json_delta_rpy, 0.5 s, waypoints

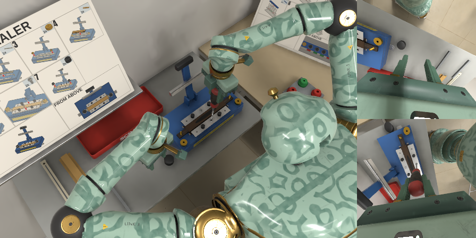R 411 -26 230, -1 1 -100, -100 -3 1, 29. L 359 231 142, 1 0 -100, -28 96 0, 44. Base. Camera 1 392 1096, 41 -27 -87, -55 -83 1

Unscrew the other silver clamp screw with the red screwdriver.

{"right": {"position": {"x": 0.7, "y": 0.7, "z": -1.4}, "rotation": {"roll": 0.2, "pitch": 0.2, "yaw": 69.8}, "grip": 0.00}, "left": {"position": {"x": 0.0, "y": -0.3, "z": 0.1}}, "base": {"forward": 0.0, "left": -0.1, "turn_left": 0.0}}
